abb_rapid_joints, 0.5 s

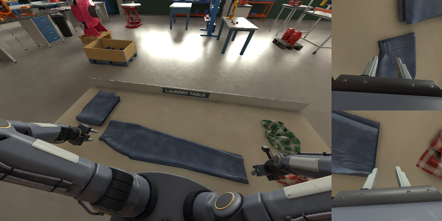R joints 42 21 -5 121 -39 20 -27, 292 -462 889, 8 -10 -99, 24 -96 12, 43. L joints 86 17 24 111 17 26 -8, 294 543 943, 42 0 -91, 88 -26 41, 44. Torso joints 572. Base. Head 11 49. Camera 48 16 1583, 65 13 -75, 20 -98 0
T_ROB_R: MoveAbsJ [42.3,20.9,-5.2,121.2,-38.7,19.6,-27.2], vmax, fine, tool0;
T_ROB_R: g_MoveTo 43.1;
T_ROB_L: MoveAbsJ [86.4,17.1,24.2,110.9,17.3,26.3,-8.1], vmax, fine, tool0;
T_ROB_L: g_MoveTo 43.7;
Set_torso [571.8];
Set_base [0.0,0.0,0.0];
Set_head [11.4,48.7];

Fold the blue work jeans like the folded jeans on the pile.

T_ROB_R: MoveAbsJ [29.5,24.4,-14.7,116.5,-15.2,28.4,-32.1], vmax, fine, tool0;
T_ROB_L: MoveAbsJ [86.4,17.0,24.2,110.9,17.3,26.4,-8.0], vmax, fine, tool0;
